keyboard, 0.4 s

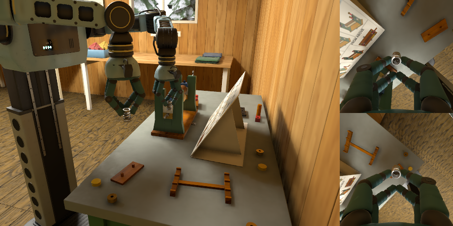R -117 211 588, 0 100 0, -94 1 -35, 14, tips 18 -16 131, 19 15 131, -19 6 128, -19 -7 127. L -9 271 835, 0 100 -1, -90 0 -44, 14, tips 18 15 131, 19 -16 131, -19 -6 128, -19 7 128. Base. Camera 481, 0 36 93, 100 -1 0

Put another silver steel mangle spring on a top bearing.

R> x14 L> d56 r54 w52 q4 x14
